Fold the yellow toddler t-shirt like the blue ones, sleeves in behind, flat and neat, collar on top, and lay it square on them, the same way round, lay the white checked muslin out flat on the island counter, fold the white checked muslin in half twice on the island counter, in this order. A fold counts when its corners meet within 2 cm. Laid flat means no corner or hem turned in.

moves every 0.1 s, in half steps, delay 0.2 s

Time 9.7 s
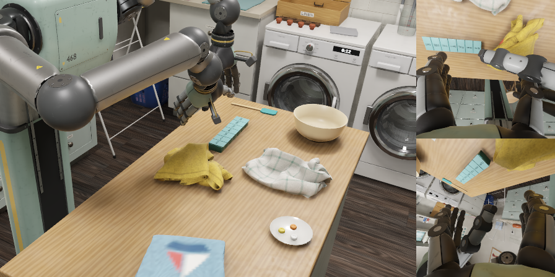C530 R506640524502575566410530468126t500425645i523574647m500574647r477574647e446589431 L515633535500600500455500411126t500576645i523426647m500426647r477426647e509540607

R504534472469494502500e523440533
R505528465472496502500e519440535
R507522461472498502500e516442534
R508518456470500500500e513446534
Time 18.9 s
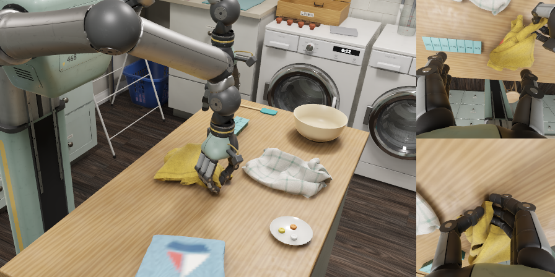C530 R517675489500600500414500449016t500484643i523518646m500518646r477517646e460566456 L515633535500600500455500411126t500576645i523426647m500426647r477426647e509540607

Rt500503499i500499500m500499499r500499500
Rt500510497i500495499m500495499r500495499
Rt500503500i500498500m500497500r500498500
Rt500503499i500499500m500499500r500498500
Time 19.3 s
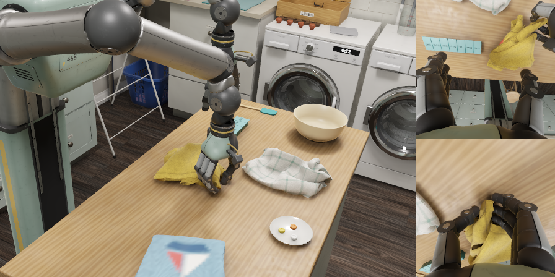C530 R517675489500600500414500449017t500483644i523518646m500518646r477518646e460566456 L515633535500600500455500411126t500576645i523426647m500426647r477426647e509540607

Rt500512495i500493498m500493498r500493498
Rt500500501i500498500m500498500r500498500
Rt500499501i500501500m500500501
Rt500509497i500495499m500495499r500495499
Rt500522488i500488495m500487495r500487495
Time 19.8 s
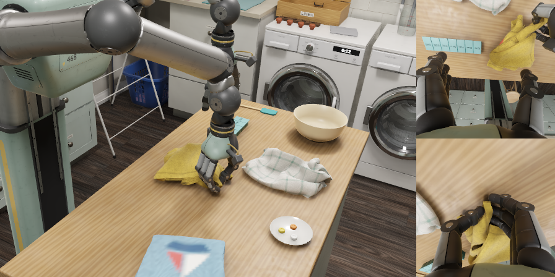C530 R517675489500600500414500449007t500489643i523514645m500513646r477513646e460566456 L515633535500600500455500411126t500576645i523426647m500426647r477426647e509540607

Rt500525485i500485494m500485493r500485494
Rt500522486i500488495m500484493r500488495
Rt500519488i500493498
Rm500480492r500495498
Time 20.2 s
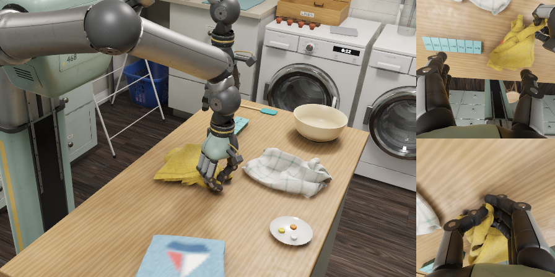C530 R517675489500600500414500449000t500499639i523503641m500514646r477502642e460566456 L515633535500600500455500411126t500576645i523426647m500426647r477426647e509540607

Ri500497500m500478492r500496499
Rt500515491m500477491r500496499
hold
Ri500498500m500475490r500496499
Rt500515491
Rt500515490i500498499r500496498
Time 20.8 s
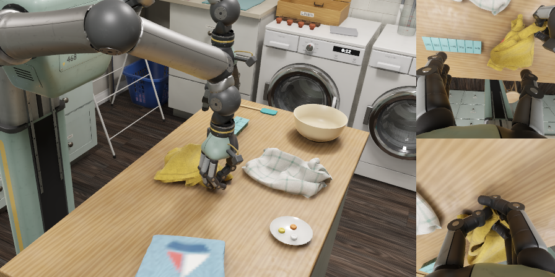C530 R517675489500600500414500449000t500504638i523495640m500518648r477496641e460566456 L515633535500600500455500411126t500576645i523426647m500426647r477426647e509540607

Ri500498499m500473489r500496498
Rt500515489i500498499r500496498
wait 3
R495480491m500472489
R492462486
R489454483t500516489e483466491
R488454484i500499500
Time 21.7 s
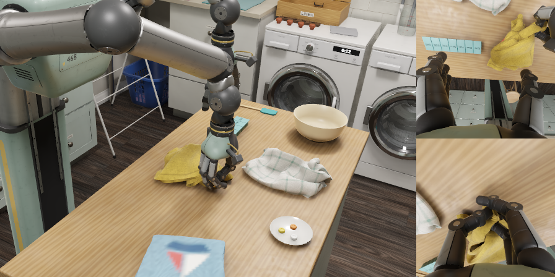C530 R517672488500600500414500449000t500505638i523494639m500517649r477494640e458563454 L515633535500600500455500411126t500576645i523426647m500426647r477426647e509540607

R489454486r500497499
R489456486
R491456484i500499500m500471488
R491456484t500516489r500497499
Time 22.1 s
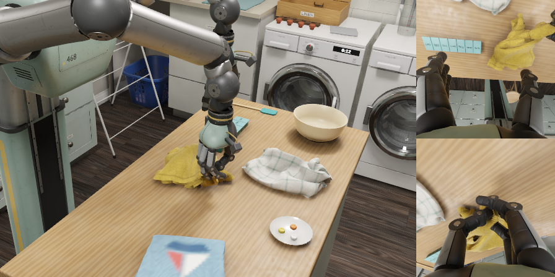C530 R515662484500600500414500450000t500505638i523493639m500518649r477494640e454556452 L515633535500600500455500411126t500576645i523426647m500426647r477426647e509540607

R488456484
R489456486i500499500
R491454484t500516488m500470488
R491454484
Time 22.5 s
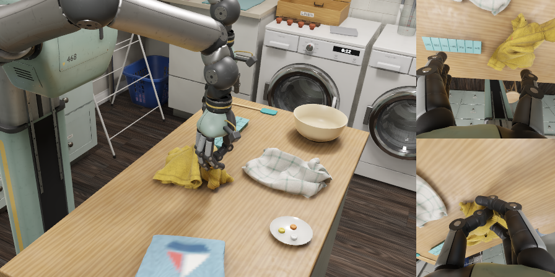C530 R513653481500600500414500449000t500505638i523493639m500518649r477493640e450551450 L515633535500600500455500411126t500576645i523426647m500426647r477426647e509540607

R491456484i500499500
R489460486r500497499
R492474491t500517488
Rm500469487
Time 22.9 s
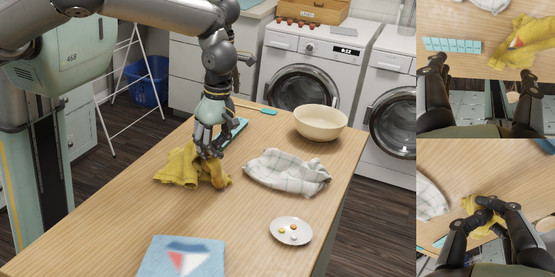C530 R511644477500600500414500449000t500506638i523492639m500518650r477492640e445546448 L515633535500600500455500411126t500576645i523426647m500426647r477426647e509540607

hold
Ri500499500
hold
R497498500m500468487
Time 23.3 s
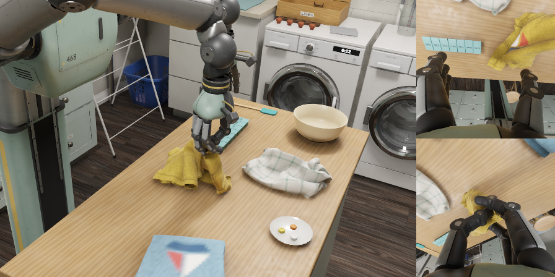C530 R511642477500600500414500449000t500506638i523491639m500518650r477491640e445545448 L515633535500600500455500411126t500576645i523426647m500426647r477426647e509540607

Rr500498499
Rt500517487i500499499 L493498501500492500500t500499500i500501500m500501500r500501500
L486498500500476500500t500493503i500504502m500504502r500504502
L483500499500466500500t500499500i500501500m500501500r500501500
Rr500498499 L480502499500464500500t500497500
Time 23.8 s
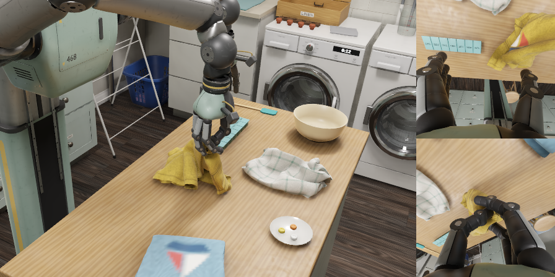C530 R511642477500600500414500449000t500506639i523490639m500518650r477491640e445545448 L514633535500600500459500409126t500575645i523427647m500427647r477427647e509540607

L479502501500464500500t500490503i500505501m500505501r500505501
L482502501500464500500t500501499i500500499m500500499r500500499
L483502499500466500500t500500498i500503499m500503499r500503499
Rr500498499 L482504501501464499500t500500498i500503499m500503499r500503499
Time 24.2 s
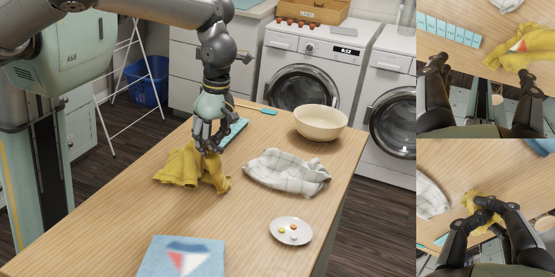C530 R511642477500600500414500449000t500506638i523490639m500518650r477491640e445545448 L510634535500600500486499401121t500569647i523430648m500430648r477430648e510542607

L482506501501464499500t500498499i500504500m500504500r500504500
Rm500467486 L483506499500464500500t500497500i500504500m500504500r500504500e503504494
L483508499500464500500t500497500i500505500m500505500r500505500e503502497
Rt500518487 L483508499500464500500t500497500
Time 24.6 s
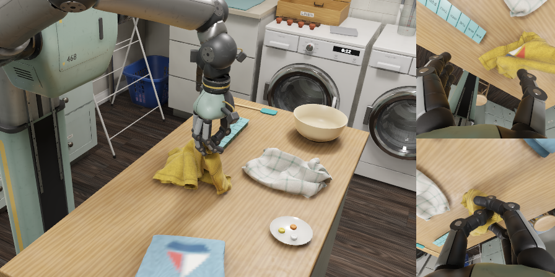C530 R511642477500600500414500449000t500506639i523490639m500518650r477490640e445545448 L507635535500600500514500401117t500568645i523434647m500434647r477434647e511543606

L484508501500464500500t500497500i500504500m500504500r500504500
Rr500498499 L484508501500466500500t500497500
Ri500499500r500497499 L484510501500464500500t500497500i500504500m500504500r500504500
L486510500500464500500t500497500
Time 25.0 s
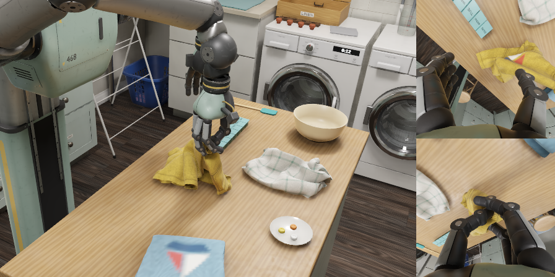C530 R511642477500600500414500449000t500506639i523490639m500519650r477490640e445545448 L504637535500600500541500409108t500565645i523439647m500439647r477439647e512544606

Rt500518486m500466486 L486510500500464500500t500497499i500504500m500504500r500504500
Ri500499500 L486512500500464500500t500497499
L486512500500464500500t500497500i500504500m500504500r500504500
Rt500519486i500499500m500465486r500497499 L487512501500466500500t500496500e503504492
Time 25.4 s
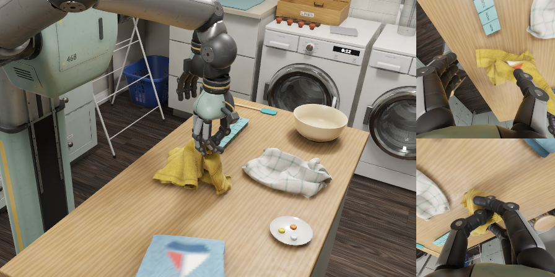C530 R511642477500600500414500449000t500506639i523489639m500519650r477489640e445545448 L501640535500600500565500424100t500561645i523443647m500443647r477443647e513547605

L487514501500464500500t500496500i500504500m500504500r500504500
Rt500520485i500499500m500465485 L487514501499464499500t500496500
Ri500498500m500464485 L487514501500464500500t500496500i500504500m500504500r500504500
L489514500500464500500t500496500
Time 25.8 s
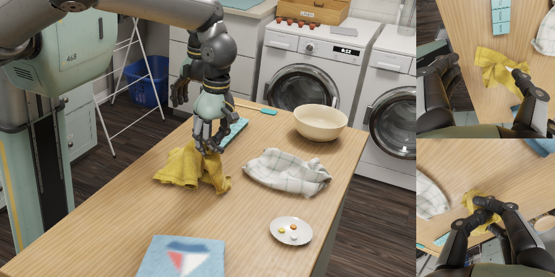C530 R511642477500600500414500449000t500506640i523488639m500519651r477488640e445545448 L499643535500600500583500444092t500557645i523447647m500447647r477447647e514548604

Rt500521484r500498498 L492514500500466500500t500496500i500504500m500504500r500504500
L490516501500466500500t500496500
Rr500498499 L490516501500464500500t500496500i500504500m500504500r500504500
Rm500463484 L490516501501464499500t500496500
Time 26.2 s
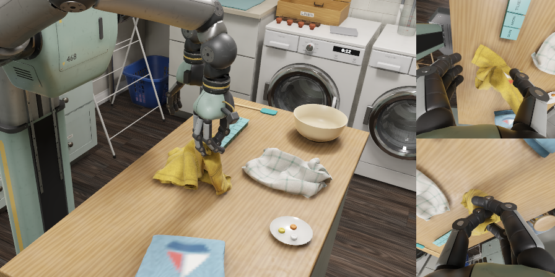C530 R511642477500600500414500449000t500506641i523487639m500519651r477487639e445545448 L497647535500600500595500469084t500553645i523451647m500451647r477451647e516551602

L490516501501464499500t500496500i500504500m500504500r500504500e505510487
L492516500500464500500t500496500e503508492
L492518500500464500500t500496500i500504500m500504500r500504500
L492518500500464500500
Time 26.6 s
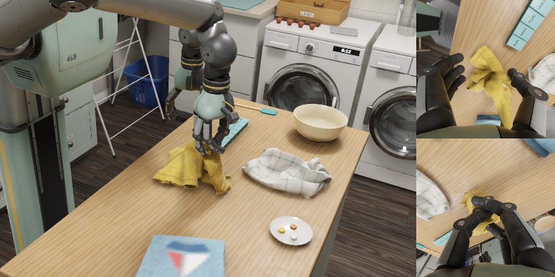C530 R511642477500600500414500449000t500506641i523486639m500519651r477487639e445545448 L496651535500600501600500497076t500549645i523455647m500455647r477455647e517553600

L493518501499464499500t500496500i500505500m500505500r500505500
L494518500499464499500
Rt500521483 L494518500500466500500t500496500i500504500m500504500r500504500
L496516501500464500500t500495500i500503500m500503500r500503500
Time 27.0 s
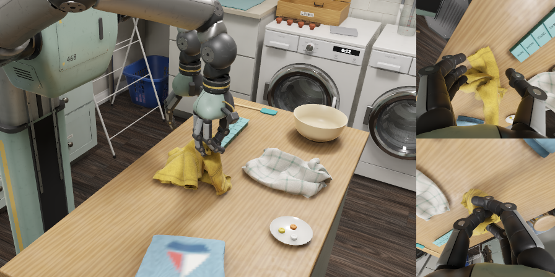C530 R511642477500600500414500449000t500506641i523486639m500520652r477487639e445545448 L494655535500600500597500524068t500545645i523459647m500459647r477459647e518557599

L496518501500464500500t500495500i500504500m500504500r500504500
L496518501500464500500t500495500
L496518501500464500500t500495500i500504500m500504500r500504500e504512493
L497518500500464500500t500495500e503512492
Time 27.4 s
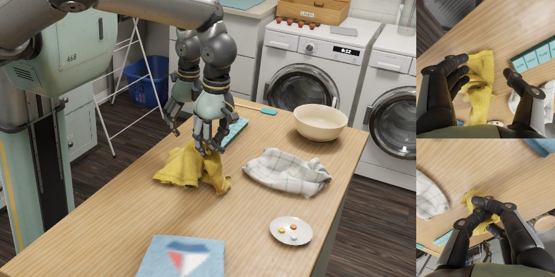C530 R511642477500600500414500449000t500506641i523486639m500520652r477487639e445545448 L494659535500600500587500550060t500541645i523463647m500463647r477463647e520561598

L497520500499472499500t500493499i500504499m500504499r500504499e503514492
L497522500t500483496i500509498m500509498r500509498
L497524500500498500500t500499500i500501500m500501500r500501500
L497526500i500498501m500498501r500498501
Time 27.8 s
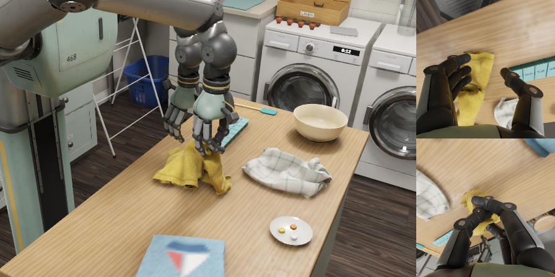C530 R511642477500600500414500449000t500506641i523486639m500520652r477487639e445545448 L494664535500600500573500568049t500534645i523468646m500468646r477468646e521563596

L497528500
L496528501
L499530501
L499532501
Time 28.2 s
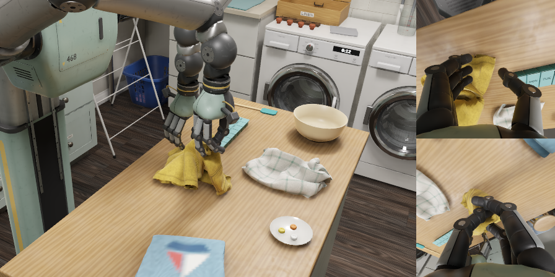C530 R511642477500600500414500449000t500507641i523486639m500520652r477487639e445545448 L494670535500600500573500569048t500533645i523468647m500468647r477468647e522568594

L497524500
L497510500
hold
hold
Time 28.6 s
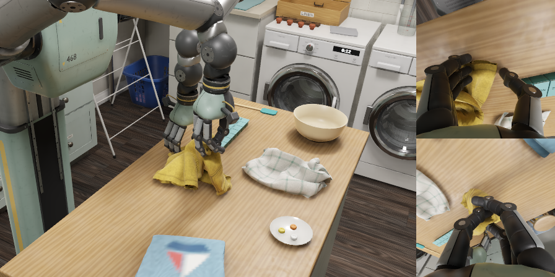C530 R511642477500600500414500449000t500506641i523486639m500520652r477486639e445545448 L494676535500600500573500569049t500534645i523467647m500468647r477468647e523571593

L499502501
L499508501r500499500
L499512501
L500514503m500499500
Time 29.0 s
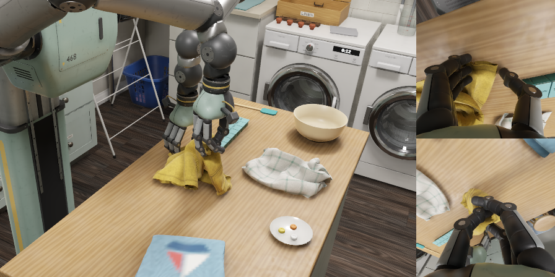C530 R511641477500600500414500449000t500507641i523486639m500520652r477486639e445545448 L494676535500600500573501568049t500534645i523467647m500468646r477468646e523572594

L501514504m500498501r500498501
hold
Lr500498501
hold
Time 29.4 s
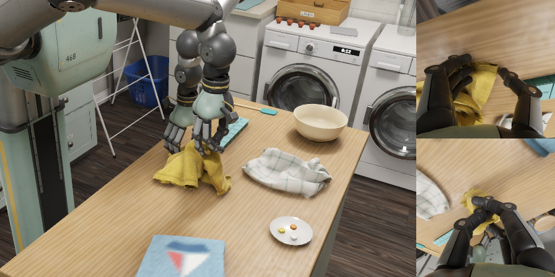C530 R511641477500600500414500449000t500507641i523486639m500520652r477486639e445545448 L494677535499600499573501568048t500534645i523467647m500468646r477468646e523572595

Lm500498502r500497502
Lt500499500i500502500m500500501r500500501
Lt500498500
Lt500492499i500504499m500503500r500503500
Lt500487498i500506499m500506500r500506500
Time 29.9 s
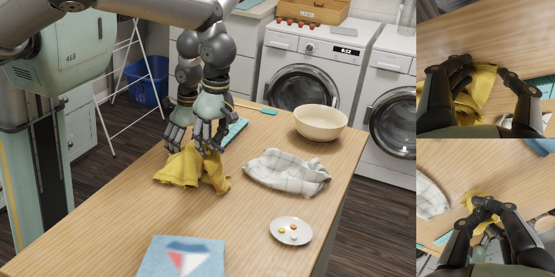C530 R511642477500600500414500449000t500506641i523486639m500520652r477486639e445545448 L494677535499600498573502568048t500533645i523468647m500468646r477468646e523572595

Lt500489498r500505500
Lt500490498i500506500m500508500r500507500
Lt500492498i500506499m500508500r500508500
Lt500493499m500508500r500508500
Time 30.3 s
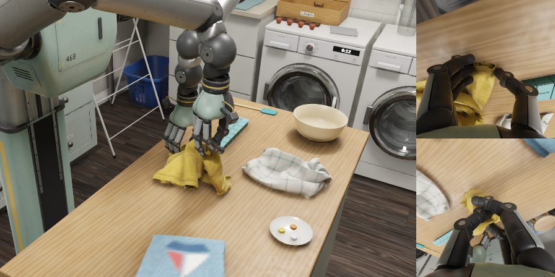C530 R511642477500600500414500449000t500507641i523486639m500520652r477486639e445545448 L494677534499600498573502568034t500522643i523474646m500471645r477471645e523572595

Lt500494499i500505499m500507500r500507500
Lt500495499i500504500m500506500r500507500
Lt500496499i500504500m500505500
Lt500496499i500504500m500505500r500505500
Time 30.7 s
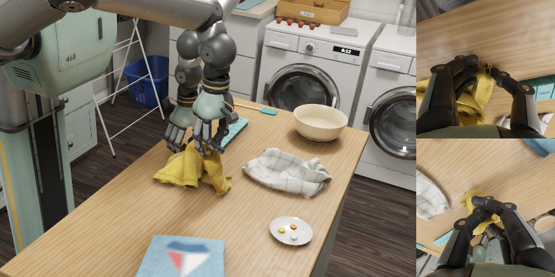C530 R511642477500600500414500449000t500506641i523486639m500520652r477486639e445545448 L494677534499600498573502568019t500515642i523480645m500479645r477478645e523572595

Lt500496500i500504500m500505501r500504501
Lr500504501
Lt500497500i500503500m500503501r500504501
Lt500496499i500503499m500503500r500504500
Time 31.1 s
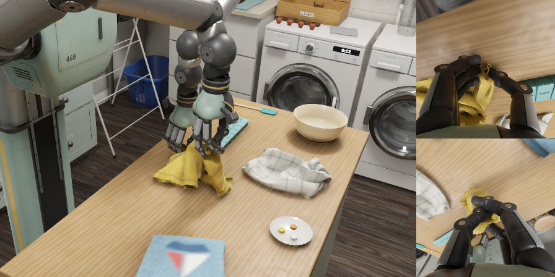C530 R511642477500600500414500449000t500507641i523486639m500520652r477486639e445545448 L494677534499600499573501568010t500511641i523484645m500484644r477483644e523572594

Lt500496499i500504499m500503500r500504500
Lm500503500
Lm500503501
Lt500497500r500501501
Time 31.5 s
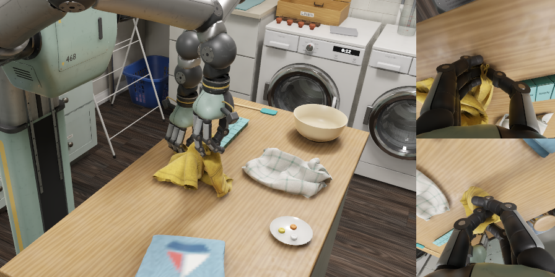C530 R511642477500600500414500449000t500507641i523486639m500520652r477486639e445545448 L494677534500600499573501568004t500508641i523488644m500486644r477488644e523572594

Li500502501m500503501r500501501
Li500502500
Lt500496499i500502500m500504500r500502500
hold
Li500502500m500505500r500502500
Lt500496498
Lr500502500
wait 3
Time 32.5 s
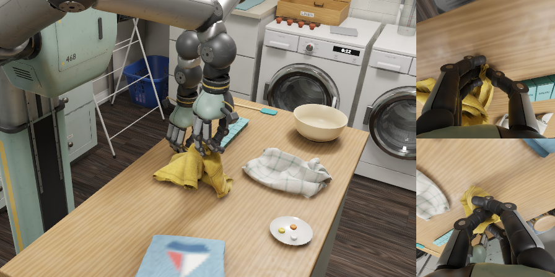C530 R511642477500600500414500449000t500507641i523486639m500520652r477486639e445545448 L494677534499600499573501568003t500507641i523492644m500487644r477491644e523572594

R496486496500506497500 L503490503503506497500
R490472490499510496500 L506470500502512496500
R486466485499510496500 L504456496499514496500t500495498i500501500m500506499r500502500
R485468487499510496500 L502450496499512496500e491460508
R486466485499512496500 L503448494499512496500
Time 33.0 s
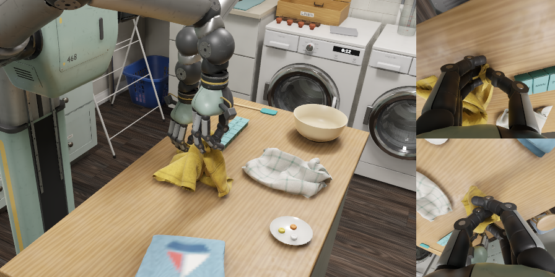C530 R510637475502600499411502454000t500506641i523486639m500520652r477486639e442543446 L495672534502600499578499563002t500507641i523492644m500487646r477491644e522568595

R486468485499512496500 L506450495500514494500i500501500m500506498r500502500
R486468485499512496500 L507450496500514494500t500495498
R488468484499510496500 L506450495499514496500i500501500m500507498
R486468485500510497500 L506452495499514496500
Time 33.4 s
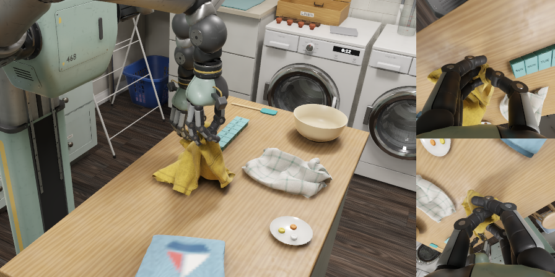C530 R507630471506600498407505463000t500507641i523486639m500520652r477486639e436540443 L497660533505600498584497555002t500507641i523493644m500487646r477492644e519560596

R486464485499512496500 L507448493499514496500i500501500e481454509
R485466484497512494500 L507448493499514493500t500494498r500502500e473440503
R484466483500514492500 L507448493500516492500e473448501
R484466483502514490500 L507448493502518490500i500501500e477460499
